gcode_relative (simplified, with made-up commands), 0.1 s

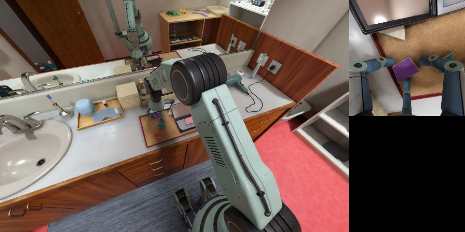R 546 96 13, -1 0 -100, -70 71 0, 59, tips 0 -37 139, 32 19 139, -32 19 139. Base. Camera 53 183 638, 58 -22 -79, -36 -93 0

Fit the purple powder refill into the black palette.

G91 G1 X0.0 Y-0.1 Z-1.9 A-0.7 B-0.3 C0.0 S45.8
M100 (thumb) 0.0 -2.0 2.0
M100 (index) 7.0 5.0 5.0
M100 (middle) -7.0 4.0 5.0
